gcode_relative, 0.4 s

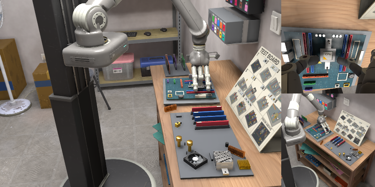R 480 287 50, 3 -9 -100, 29 -95 9, 48, tips 0 -37 158, 30 124 157, 0 35 161, -30 125 157. Base. Camera 713 -1104 717, -33 83 -46, 94 34 -7

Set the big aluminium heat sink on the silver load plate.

G91 G1 X-0.9 Y-0.6 Z35.4 A0.0 B0.0 C0.0 S48.5
